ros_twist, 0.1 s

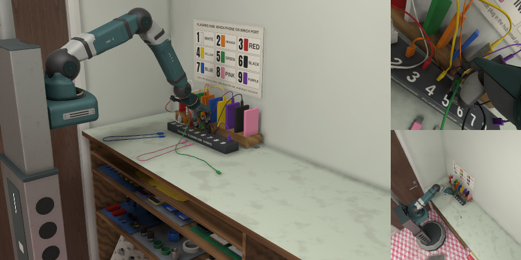R 701 61 55, 5 3 -100, 100 3 5, 4, tips 18 33 106, 21 59 109, 7 45 62. Base. Camera -550 -1573 732, 56 76 -32, 80 -60 -1

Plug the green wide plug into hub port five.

twist: {linear: {x: 0.000, y: 0.000, z: -0.010}, angular: {x: -0.02, y: -0.03, z: 0.00}}
gripper: {position: 0.000}
thumb: {thumb_x: 0.000, thumb_y: 0.020, thumb_z: -0.010}
index: {index_x: 0.000, index_y: -0.010, index_z: -0.010}
middle: {middle_x: 0.000, middle_y: 0.000, middle_z: 0.000}
cmd_vel: {linear: {x: 0.000, y: 0.000}, angular: {z: 0.00}}
